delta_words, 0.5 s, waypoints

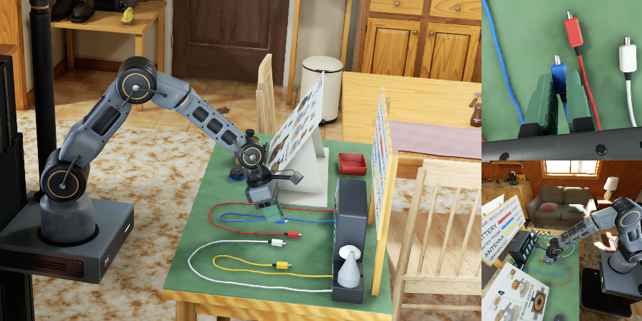R 142 1010 1851, 41 91 -6, -17 1 -99, 13. Base. Camera 1056, 2 42 91, 100 -5 0

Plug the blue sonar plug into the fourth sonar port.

R right 59 up 10 near 120 ccw 2 close 13 B500500500
